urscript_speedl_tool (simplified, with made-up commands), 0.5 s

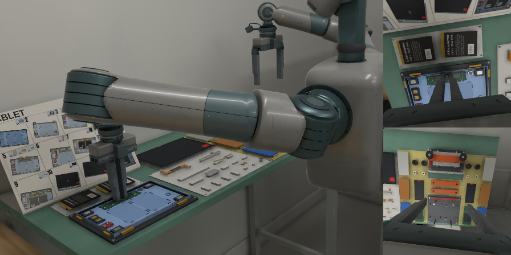R 281 347 1714, 0 100 0, 76 0 65, 128. L -247 531 1134, 0 100 0, 70 0 71, 14. Base. Camera 548, -2 29 96, 100 8 0

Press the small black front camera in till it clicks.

right: speedl(in_tool([0.000, 0.000, 0.000, 0.00, 0.00, 0.00]), a=5)
right: rq_move(0)
left: speedl(in_tool([0.000, 0.000, -0.020, 0.00, 0.00, 0.00]), a=5)
left: rq_move(255)
set_base([0.000, 0.000, 0.000])
